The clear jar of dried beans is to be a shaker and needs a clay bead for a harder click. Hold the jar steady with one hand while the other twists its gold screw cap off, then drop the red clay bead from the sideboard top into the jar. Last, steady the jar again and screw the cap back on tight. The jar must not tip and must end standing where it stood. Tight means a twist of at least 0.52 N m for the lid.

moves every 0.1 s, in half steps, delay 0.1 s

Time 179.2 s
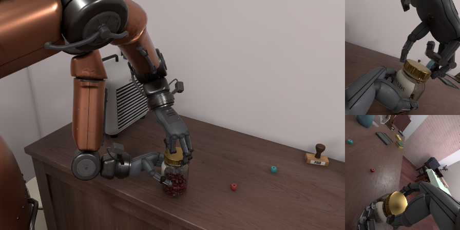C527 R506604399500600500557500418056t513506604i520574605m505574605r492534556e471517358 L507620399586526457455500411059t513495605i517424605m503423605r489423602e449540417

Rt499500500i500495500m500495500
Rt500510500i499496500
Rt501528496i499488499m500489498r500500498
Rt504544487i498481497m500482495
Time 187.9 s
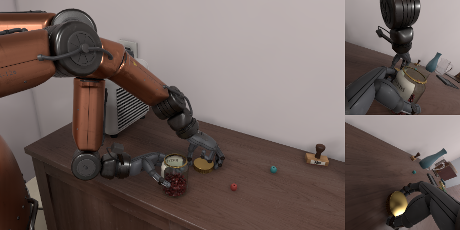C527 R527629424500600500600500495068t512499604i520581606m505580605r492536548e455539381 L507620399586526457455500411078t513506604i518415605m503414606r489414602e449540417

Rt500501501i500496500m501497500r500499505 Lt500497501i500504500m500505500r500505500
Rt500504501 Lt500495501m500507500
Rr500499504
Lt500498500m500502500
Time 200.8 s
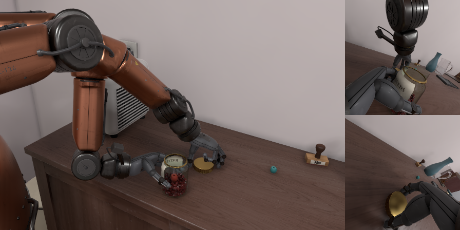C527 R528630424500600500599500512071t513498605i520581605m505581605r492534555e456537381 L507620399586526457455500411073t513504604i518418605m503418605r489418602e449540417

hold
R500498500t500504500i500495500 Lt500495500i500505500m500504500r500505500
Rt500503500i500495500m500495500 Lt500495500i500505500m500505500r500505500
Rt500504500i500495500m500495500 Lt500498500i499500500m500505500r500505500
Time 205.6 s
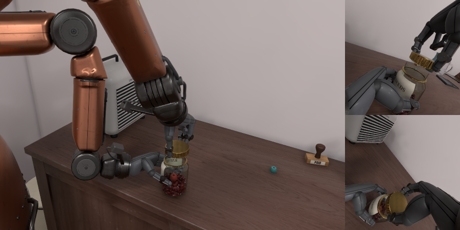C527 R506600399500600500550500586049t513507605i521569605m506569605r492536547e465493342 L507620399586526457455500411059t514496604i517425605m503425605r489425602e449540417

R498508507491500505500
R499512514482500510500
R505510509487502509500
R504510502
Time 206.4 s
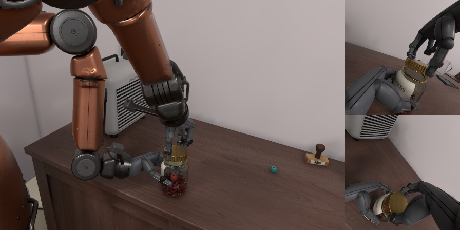C527 R506604400495600492550510586049t513507605i521569605m506569605r492536547e473500335 L507620399586526457455500411059t514497604i517425605m503425605r489425602e449540417

R497504500512500492500e448478577 L498500501
R503498500509500492500 Lt504448482i500533493m501520496r501507500
R506502498
R504500499502500499500
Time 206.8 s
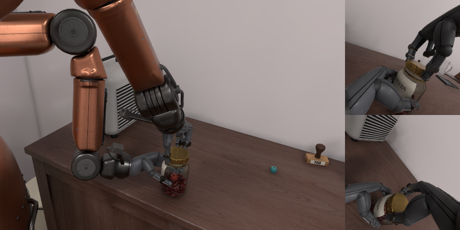C527 R505605400500600500550500587047t515508605i521566605m506569605r492536547e464496348 L507620399586526457455500411059t514497604i517425605m503425605r489425602e449540417

R502500499
hold
hold
hold
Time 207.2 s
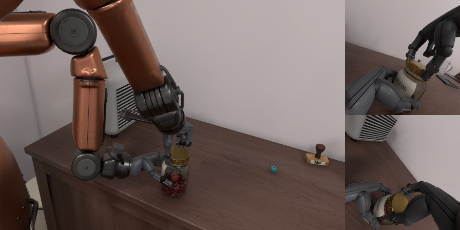C527 R505605400500600500550500587047t515508605i521566605m506569605r492536547e464496349 L507620399586526457455500411059t514497604i517426605m503425605r490425602e449540417

hold
hold
Re484500527
Re470500547
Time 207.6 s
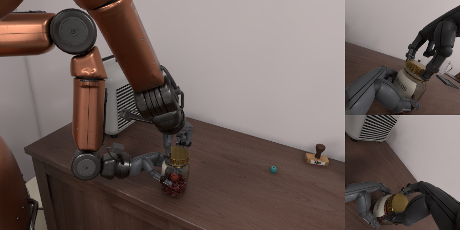C527 R505605400500600500550500587047t515508605i521566605m506569605r492536547e463496349 L507620398586526457455500411059t514497604i517426605m503425605r490425602e449540417

Re465504554
Re462508557
Re459514559
Re456520562
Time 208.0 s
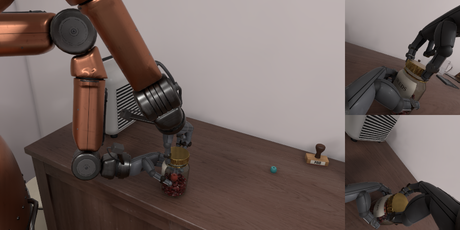C527 R505605400500600500550500587047t515508605i521566605m506569605r492536547e456497360 L507620398586526457455500411059t514497604i517426605m503425605r490425602e449540417

R501502502e456528562
Re454534563
Re453540562
R500502500t501545484i497479495e453548559
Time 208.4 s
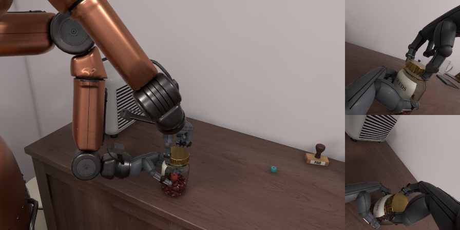C527 R505605400499600500550500586047t515508605i521566605m506569605r492536547e446502374 L507620399586526457455500411059t515497604i517425605m503425605r490425602e449540417

Re453556556
R500500500502510499500e459544541
R500500500502524499500
R502500499502544499500e465500514
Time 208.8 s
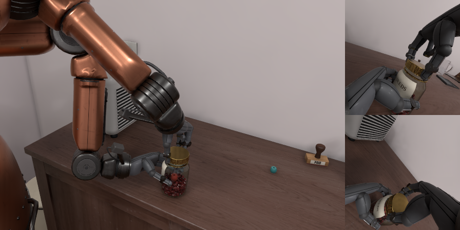C527 R505605400500600500553500585047t514508605i521566605m506569605r492536547e437512385 L507620399586526457455500411059t515497604i517426605m503425605r490425602e449540417

R502500499500566500500
R500500500500580500500e454486508
R500500500500588500500
R502500499500588497500
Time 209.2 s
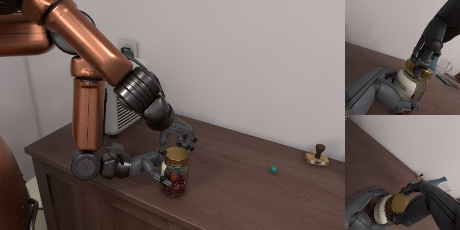C527 R506605400499600500585500553047t514508605i521566605m506570605r492536547e428511387 L507620399586526457455500411059t514497604i517426605m503426605r490425602e449540417

R503498497500586497500
R503496497500584497500e566464451
R503496497500588500500
R497498497498590501500
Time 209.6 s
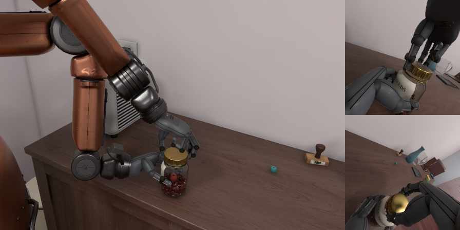C527 R506606400501600501599499484047t513508605i521566605m506570605r492536547e437501379 L507620398586526457455501411059t514497604i518426605m503426605r490425602e449540417

R496496498498592501500e540532500
R495496497498586501500
R497498497501568502500
R496498498501546502500
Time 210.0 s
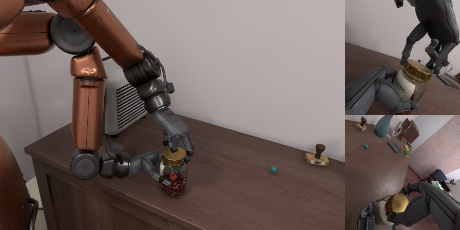C527 R507606400501600500568499427047t513508605i521567605m506570605r492536547e445508379 L506620399586526457455501411059t513497604i518426605m504425605r490425602e448540417

R494496500501522502500
hold
hold
hold
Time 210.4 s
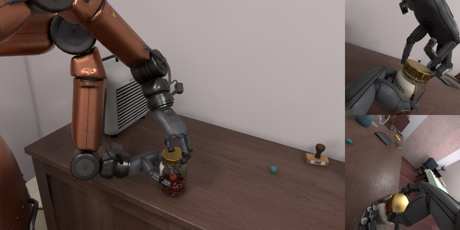C527 R506605400501600500556499417047t513508605i521567605m506570605r492536547e447512379 L506620399587526457455501410059t512497604i518426605m504425605r490425602e449540417

hold
hold
hold
R497494500t501532492i498485497m500482495
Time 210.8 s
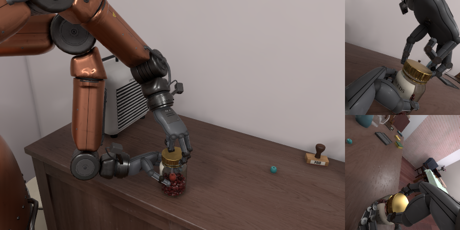C527 R506605400501600500556499417047t513508605i521567605m506570605r492536547e447512379 L506620399587526457455501410059t512497604i518426605m504425605r490425602e449540417

R497492500t500510499i499495499m500494499
Rt500499500i500501500m500501500
R500492500t500496499i500503500m500503500
Rt499494499i500504500m500504500
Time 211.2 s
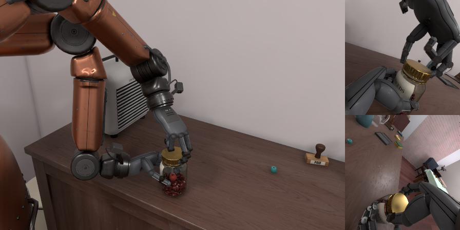C527 R506605400500600500556500417050t514507605i521568605m506572605r492536547e447512379 L507620399587526457455501411059t513497604i518426605m504425605r490425602e449540417

Rt499485498i499515500m499515499r500499504
Rt499490500i498516500r500498505
Rt499496500i498511499m499507499r500498506
Ri499499500m500497500r500499504
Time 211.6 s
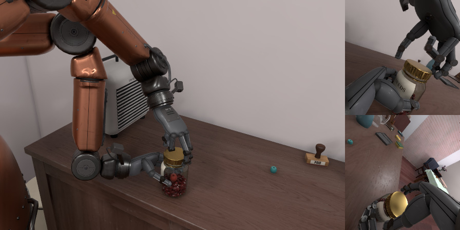C527 R506604400500600500557500418078t513494604i520585605m505586605r492534551e447511379 L507620399586526457455500411059t514497604i517426605m503426605r490425602e449540417

Rt500503500i500495500r500500503
Rr500500502
R500500500500496500500t500501500
R500500500500478500500 Lt502448482
